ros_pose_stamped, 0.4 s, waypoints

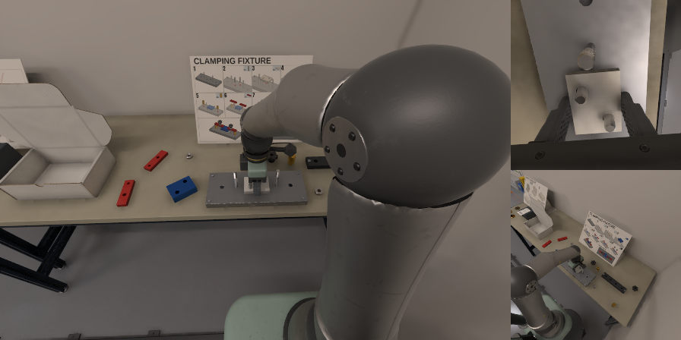R 411 130 35, 0 0 -100, -100 0 0, 55. Camera 11 147 547, 66 -2 -75, -4 -100 0
pose: {position: {x: 0.4110, y: 0.1295, z: 0.0353}, orientation: {x: -0.707, y: 0.707, z: 0.000, w: 0.001}}
gripper: {position: 0.0550}

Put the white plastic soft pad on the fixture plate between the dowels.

pose: {position: {x: 0.4110, y: 0.1295, z: 0.0343}, orientation: {x: -0.707, y: 0.707, z: 0.000, w: 0.000}}
gripper: {position: 0.0680}
